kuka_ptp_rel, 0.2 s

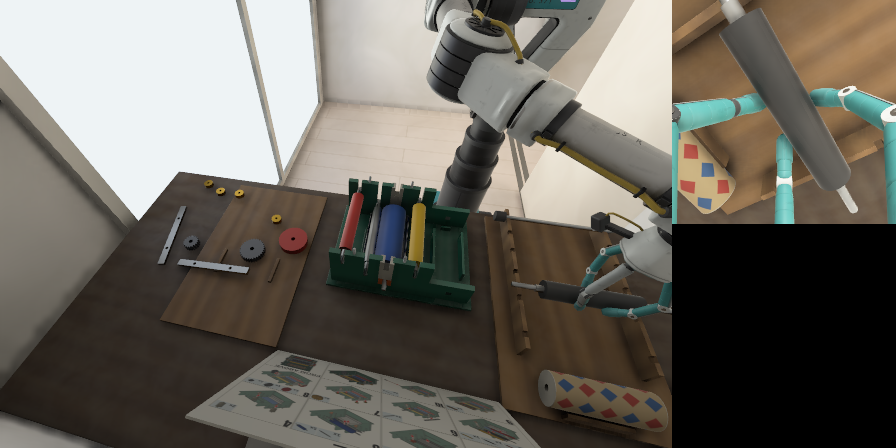R joints 96 2 -101 58 -82 81 116, 604 124 91, 0 0 -100, -49 87 0, 41, tips 0 -24 199, 27 17 203, -22 13 199. Torso joints 314. Base. Camera 947 -266 644, -61 -17 -77, -22 97 -4

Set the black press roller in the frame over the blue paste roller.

PTP_REL {A1 3.19, A2 2.70, A3 1.58, A4 3.37, A5 1.39, A6 2.74, A7 -0.62}
GRIP(26.1)
